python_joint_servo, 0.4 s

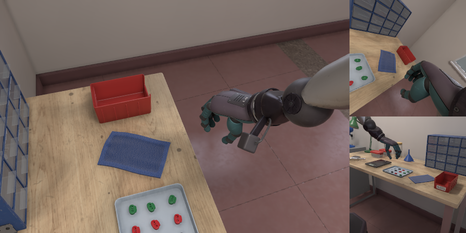R joints -30 28 8 120 32 -16 -30, 463 295 962, 16 5 -99, 84 51 16, 31, tips 15 23 124, 21 69 126, 4 69 125, -12 69 122, -27 72 109. Torso joints 716. Camera 70 501 1498, 64 -18 -74, -28 -96 0
arm.servo_j([-0.526, 0.480, 0.136, 2.089, 0.551, -0.277, -0.530])
arm.gripper.move(0.031)
arm.move_thumb(0.015, 0.023, 0.124)
arm.move_index(0.021, 0.069, 0.126)
arm.move_middle(0.004, 0.069, 0.125)
arm.move_ring(-0.012, 0.069, 0.122)
arm.move_little(-0.027, 0.072, 0.109)
torso.move(0.716)

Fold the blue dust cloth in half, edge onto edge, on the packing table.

arm.servo_j([-0.346, 0.825, 0.350, 1.722, 0.173, -0.096, -0.582])
arm.gripper.move(0.024)
arm.move_thumb(0.015, 0.025, 0.124)
arm.move_index(0.021, 0.068, 0.126)
arm.move_middle(0.004, 0.068, 0.125)
arm.move_little(-0.027, 0.071, 0.109)
